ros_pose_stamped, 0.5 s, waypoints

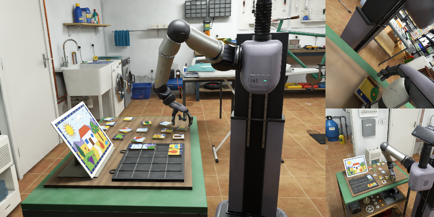R 151 -338 844, 0 0 -100, -9 100 0, 63, tips 13 2 105, 20 78 106, 5 77 106, -8 34 55. Base. Camera 1337 -6 1266, -91 -32 -27, -33 94 -4
pose: {position: {x: 0.1508, y: -0.3384, z: 0.8442}, orientation: {x: -0.043, y: 0.999, z: 0.001, w: 0.001}}
gripper: {position: 0.0632}
thumb: {thumb_x: 0.0126, thumb_y: 0.0015, thumb_z: 0.1047}
index: {index_x: 0.0202, index_y: 0.0775, index_z: 0.1056}
middle: {middle_x: 0.0050, middle_y: 0.0772, middle_z: 0.1056}
ring: {ring_x: -0.0081, ring_y: 0.0339, ring_z: 0.0554}
base: {forward: 0.0000, left: 0.0000, turn_left: 0.000}

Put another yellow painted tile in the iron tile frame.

pose: {position: {x: 0.1517, y: -0.3381, z: 0.8245}, orientation: {x: -0.047, y: 0.999, z: 0.001, w: 0.001}}
gripper: {position: 0.0634}
thumb: {thumb_x: 0.0126, thumb_y: 0.0016, thumb_z: 0.1047}
index: {index_x: 0.0202, index_y: 0.0777, index_z: 0.1056}
middle: {middle_x: 0.0049, middle_y: 0.0773, middle_z: 0.1056}
ring: {ring_x: -0.0081, ring_y: 0.0338, ring_z: 0.0551}
